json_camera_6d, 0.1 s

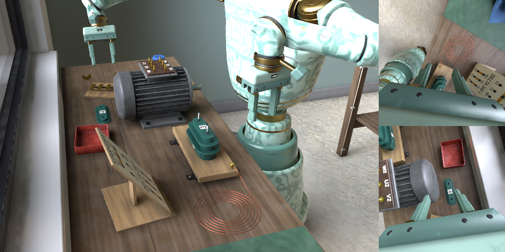R -308 -233 1431, 13 99 8, -96 15 -25, 59. L 181 -32 985, -1 87 49, -87 24 -43, 52. Base. Camera 716, 0 -87 -49
{"right": {"position": [-0.308, -0.233, 1.431], "rotation": [0.259, 0.042, -0.965, -0.957, 0.145, -0.251], "gripper": 0.059}, "left": {"position": [0.181, -0.032, 0.985], "rotation": [0.491, 0.434, -0.755, -0.871, 0.237, -0.430], "gripper": 0.052}, "base": [0.000, 0.000, 0.000]}

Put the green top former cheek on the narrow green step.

{"right": {"position": [-0.322, -0.190, 1.446], "rotation": [0.259, 0.042, -0.965, -0.958, 0.142, -0.251], "gripper": 0.059}, "left": {"position": [0.181, -0.033, 0.985], "rotation": [0.491, 0.434, -0.755, -0.871, 0.238, -0.430], "gripper": 0.052}, "base": [0.000, 0.000, 0.000]}
